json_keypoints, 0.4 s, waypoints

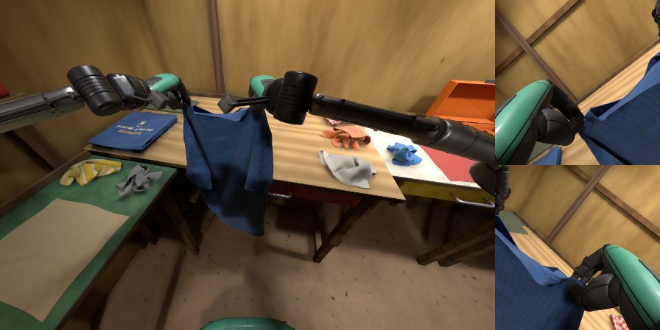R 596 -21 1082, 55 10 -83, 81 16 56, 0, tips 17 46 121, 20 61 126, 3 60 125, -13 55 121, -28 56 109. L 628 181 1077, 53 -19 -83, -78 29 -56, 0, tips 15 -49 120, 17 -56 125, 3 -57 126, -13 -49 121, -28 -51 109. Base. Head 0 34. Camera 152 0 1282, 73 0 -68, 0 -100 0
{"right": {"points": [529.7, -33.2, 1180.8, 588.1, -22.2, 1076.1, 604.3, -19.0, 1087.3], "thumb": [16.6, 45.7, 121.4], "index": [20.2, 60.7, 125.9], "middle": [3.4, 60.2, 124.8], "ring": [-12.9, 55.0, 121.4], "little": [-28.0, 56.2, 109.3]}, "left": {"points": [564.7, 203.5, 1176.1, 620.0, 184.0, 1071.0, 635.6, 178.3, 1082.1], "thumb": [14.8, -49.1, 119.9], "index": [16.7, -56.0, 125.3], "middle": [2.8, -56.6, 125.9], "ring": [-12.9, -49.2, 121.2], "little": [-27.7, -51.3, 109.0]}, "base": [0.0, 0.0, 0.000], "head": [0.000, 0.602]}

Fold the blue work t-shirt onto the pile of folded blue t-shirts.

{"right": {"points": [576.5, -45.8, 1136.0, 635.3, -33.4, 1031.6, 651.4, -29.8, 1043.0], "thumb": [19.3, 70.0, 108.1], "index": [19.8, 40.2, 117.7], "middle": [4.1, 51.2, 120.7], "ring": [-12.9, 54.5, 121.2]}, "left": {"points": [608.2, 191.8, 1132.3, 663.7, 173.5, 1027.1, 679.5, 168.1, 1038.2], "thumb": [19.0, -69.5, 108.9], "index": [19.5, -36.8, 117.0], "middle": [4.3, -45.7, 120.5], "ring": [-12.9, -49.1, 121.2]}, "base": [-0.1, 0.0, 0.000]}
